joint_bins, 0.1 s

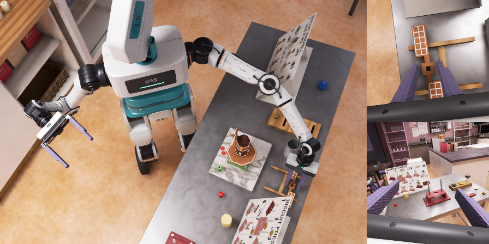R joints -15 30 69 138 -72 81 -9, 350 -340 396, 82 56 -16, 51 -82 -26, 128. L joints 79 49 -111 36 -50 57 -64, 591 506 35, 26 -21 -94, -63 -78 0, 42. Torso joints 392. Base. Camera 1041 12 1725, -47 5 -88, 23 97 -7

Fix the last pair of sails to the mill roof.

128 128 128 128 128 128 128 255 129 129 127 132 126 126 130 78 128 128 128 128
